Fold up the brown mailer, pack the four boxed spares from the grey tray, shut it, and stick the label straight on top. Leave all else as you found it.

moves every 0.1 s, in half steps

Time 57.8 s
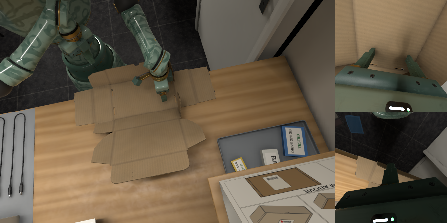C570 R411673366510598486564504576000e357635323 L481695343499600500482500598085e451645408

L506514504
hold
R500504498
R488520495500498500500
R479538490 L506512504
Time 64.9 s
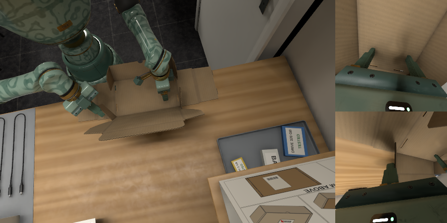C570 R428679312543586474568488572000e333642321 L483695344500600501481499598086e451645408

R566510507500508506500
R562514499500508504500
R548520496500506502500
R537522491500504500500
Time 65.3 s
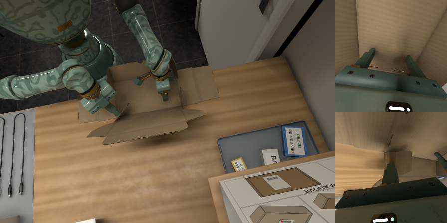C570 R440683312538588471573490568000e348642325 L483695344500600500481500598086e451645408

R527524486500504500500
R521524484500506500500
R513516489
hold
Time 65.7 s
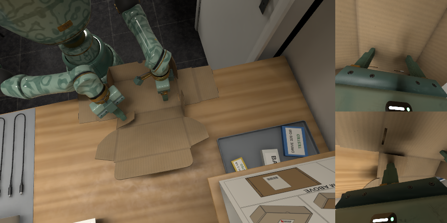C570 R445687310537588470576491565000e353641327 L483695344500600500481500598086e451645408

hold
hold
hold
R500502498
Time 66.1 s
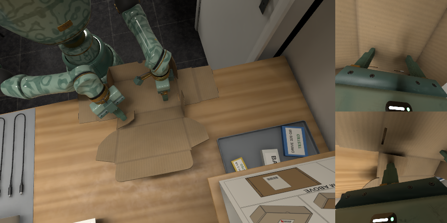C570 R445687310537588470575490565000e353641327 L483695344500600500481500598086e451645408

hold
R498502498
hold
R500502498
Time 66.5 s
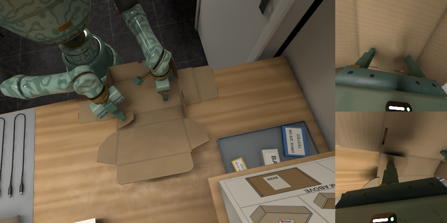C570 R445687309537588470575490565000e352641327 L483695344500600500481500598086e451645408

hold
R492490505500498500500
R473474516500494500500
R458462519500492500500
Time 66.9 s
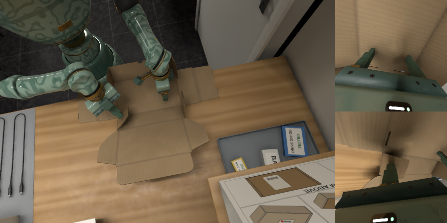C570 R441684312538588471573490567000e349642326 L483695344500600500481500598086e451645408

R449456512500492498500
R448448504502492498500 L496492500496500500500
R452436498502492496500 L496456498490500499500
R475440510502498502527 L500422496484500497500
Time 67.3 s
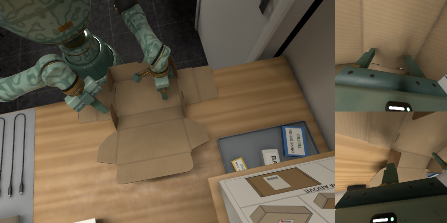C570 R430671312541587474570488571000e338641321 L482689343501600496481504598086e450646409

R509462537505508512500e550484498 L500410498484500497500
R542484557508516523540e595484517 L506418496486500497503
R555500564508520527533 L517430491490500497500
R558516560506518523539 L532446478494500500512
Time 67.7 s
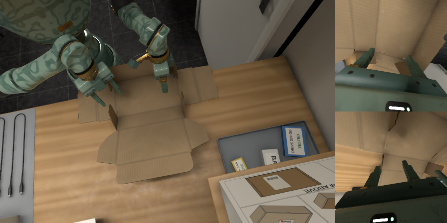C570 R439669325524594475578496562074e354638325 L485672341503599486482514597098e447646407

R551536544503512514500 L551472466500500500500
R544556525501506508514 L567492457506500500509
R541572511498502502500 L574498455506500500500
R534572503496500498509 L559496468504498500500
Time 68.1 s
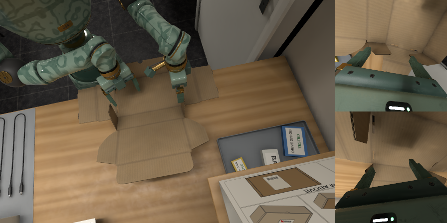C570 R449683329517595474581501558104e367637333 L499670333502599490481510598108e459632400

R526564502496498496500 L529496486
R516554501
R506544500
R506532502
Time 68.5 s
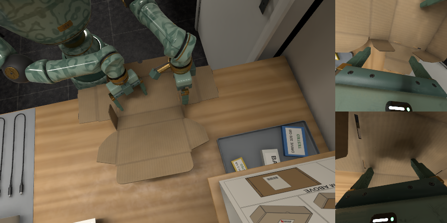C570 R452693330518595473581501558104e370638337 L501670332502599490480510597108e462627398

R512520507500500498500
R512514507
R506514504
hold
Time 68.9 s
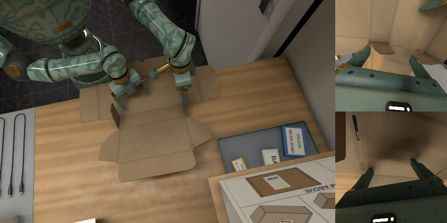C570 R454694331520594474581499558103e371638339 L500670332502599490480511597108e462627398

hold
L514524501498502500500
R500514500 L524544502496502500500
L517536509500502500500
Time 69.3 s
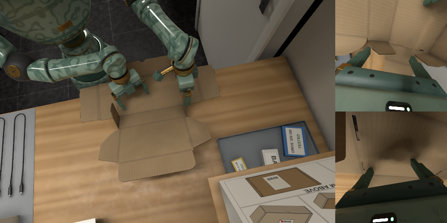C570 R454694331520594474581499558103e371638339 L503675332502599489481512598108e463627399

L505514516506500500500
L496498526514500501500
L495490536522500504500
L495490542528498506500
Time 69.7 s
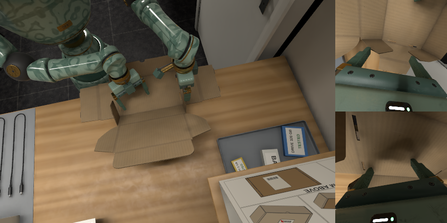C570 R454694331520594474581499558103e371638339 L503674338501600499481501598108e463627399

L493494544528498506500
L493502544520500503500
L493508542512500503500e493526516
L493514538508500503500
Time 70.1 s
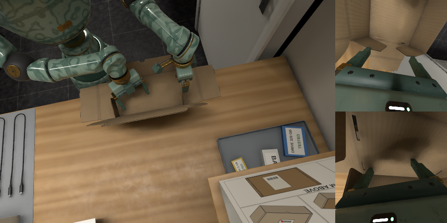C570 R454694331520594474581499558103e371638339 L501673347498599510481490598107e461629400

L496518528
L499516516502500500500
L500514506498500500496
L500516498498498500500
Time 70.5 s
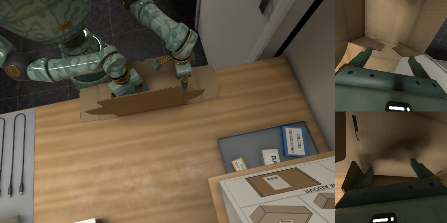C570 R454694331520594474581499558103e371638339 L501675349499600508481492598102e460634403

L502516494498498500492
L503522492496498500500
L503526490492498499479
L501532492492500499500
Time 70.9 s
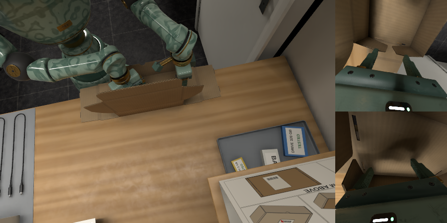C570 R454694331520594474581499558103e371638339 L501676347500600503480497598070e461634404

L498526496492500499483
L490528497496500502500
L486518499
L480518499
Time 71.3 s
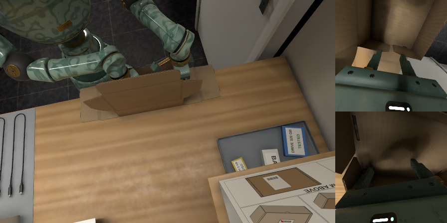C570 R454694331520594474581499558103e371638339 L499677346501600500480500598051e460636405

L480518499
L486518501
hold
hold
hold
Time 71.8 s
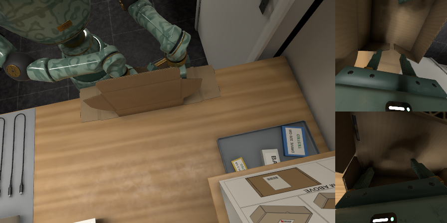C570 R454694331520594474581499558103e371638339 L497678346500600500480500598051e458638405

R493476508500500502472
R489438515500500502460e493496485 L500514502
R483416515500502500460
R471420514502504500460 L500514504
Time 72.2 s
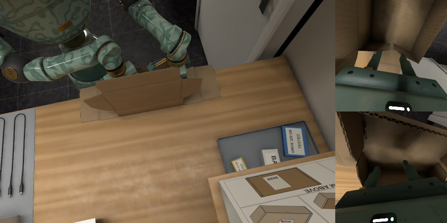C570 R451683334520594474582499558064e370638336 L497678346500600500480500598051e458638405

R445438512508510497460
R423456510513516493460
R411472509513518491474
R405484509515516491500e413530479
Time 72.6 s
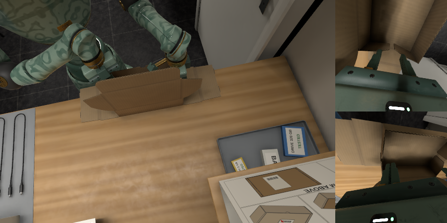C570 R436672336523595479586490549000e357644333 L497678346500600500480500598051e458638405

R405502509515516491500
R403520509515516491500
R401528509515514491500
R401530509515514491500
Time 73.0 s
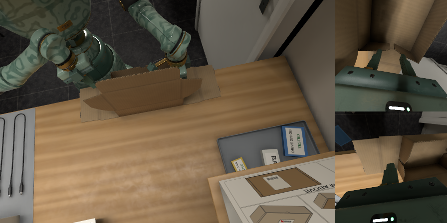C570 R418673338528595485590479539000e334650331 L497678346500600500480500598051e458638405

R401530511515514491500
R405530511513514491500
R409532511513512493500
R415538510513512493500
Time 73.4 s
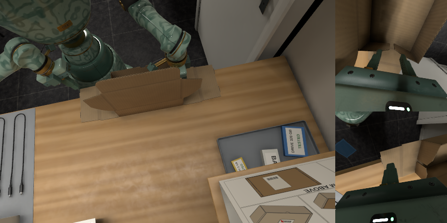C570 R394681341534594492591469526000e307649334 L497678346500600500480500598051e458638405

R431552507513512493500
R452560504511510493500
R476540502
R494514500
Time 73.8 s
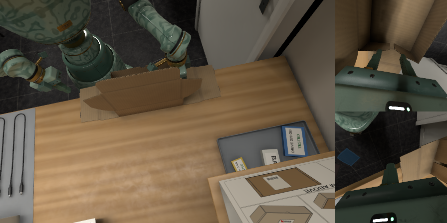C570 R383691342539592496591463517000e290645339 L497678346500600500480500598051e458638405

hold
R502500500
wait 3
R502500502
hold
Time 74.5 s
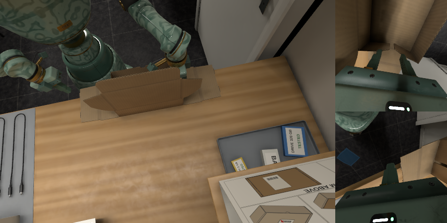C570 R383691342539592496591463517000e290645339 L497678346500600500480500598051e458638405

R502500500
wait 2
R514534501 L500514502
R526566502500502500500
R530570500
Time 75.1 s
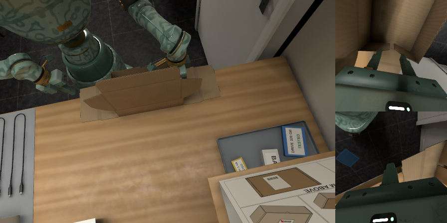C570 R386698342538592496591463516000e293648342 L497678346500600500480500598051e458638405

R528558500
R528526502
R526494502
R518470501
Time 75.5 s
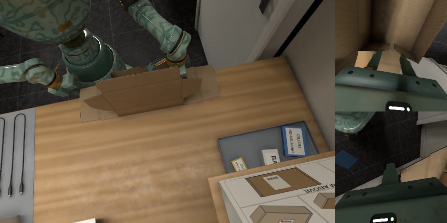C570 R392705343538592496591463516000e298652344 L497678346500600500480500598051e458638405

R512458501
R512452501
R516450501
R524446504
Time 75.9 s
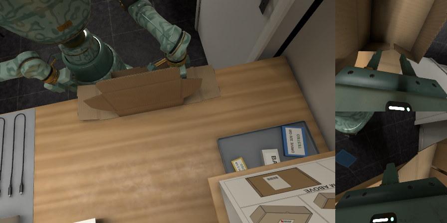C570 R393696343539592496591463516000e301652342 L497678346500600500480500598051e458638405

R532438504
R540438507
R546440507500500502500
R547444510
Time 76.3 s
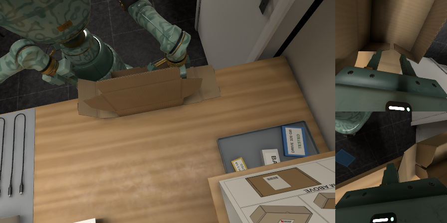C570 R400683344539592496591463516000e312654340 L497678346500600500480500598051e458638405

R551448510500498504500
R555454510 L500514502
R561458513500500504500
R561464513497502510500
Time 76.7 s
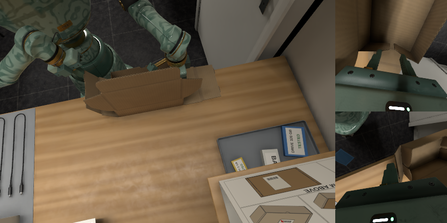C570 R412671347536593496592465517000e330654337 L497678346500600500480500598051e458638405

R557470510495502512500
R536482507495500508500
R514492501
hold
